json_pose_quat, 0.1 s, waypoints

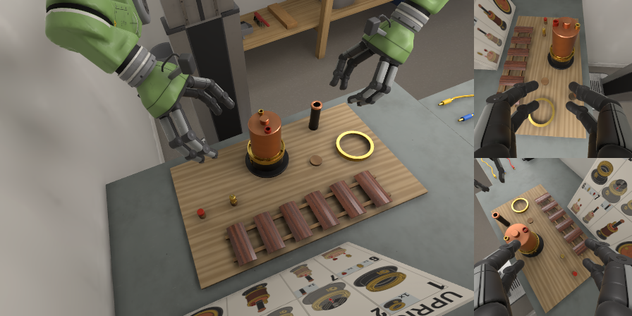R 541 -127 256, 31 49 -81, 83 -56 -2, 101, tips 18 -58 147, 18 58 146, -18 58 147, -18 -58 147. L 515 190 193, 3 -60 -80, -100 -4 -1, 47, tips 18 32 147, 18 -31 146, -18 -31 147, -18 30 147. Base. Camera 880 -155 620, -58 10 -81, 35 93 -13
{"right": {"position": [0.541, -0.127, 0.256], "rotation": [0.151, -0.842, -0.445, -0.266], "gripper": 0.101, "thumb": [0.018, -0.058, 0.147], "index": [0.018, 0.058, 0.146], "middle": [-0.018, 0.058, 0.147], "ring": [-0.018, -0.058, 0.147]}, "left": {"position": [0.515, 0.190, 0.193], "rotation": [0.218, 0.682, -0.659, 0.231], "gripper": 0.047, "thumb": [0.018, 0.032, 0.147], "index": [0.018, -0.031, 0.146], "middle": [-0.018, -0.031, 0.147], "ring": [-0.018, 0.030, 0.147]}, "base": [0.000, 0.000, 0.000]}

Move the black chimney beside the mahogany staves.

{"right": {"position": [0.568, -0.178, 0.259], "rotation": [0.198, -0.752, -0.575, -0.254], "index": [0.018, 0.058, 0.147]}, "left": {"position": [0.490, 0.195, 0.162], "rotation": [0.230, 0.654, -0.687, 0.218], "gripper": 0.046, "thumb": [0.018, 0.031, 0.147], "middle": [-0.018, -0.031, 0.146], "ring": [-0.018, 0.031, 0.147]}}
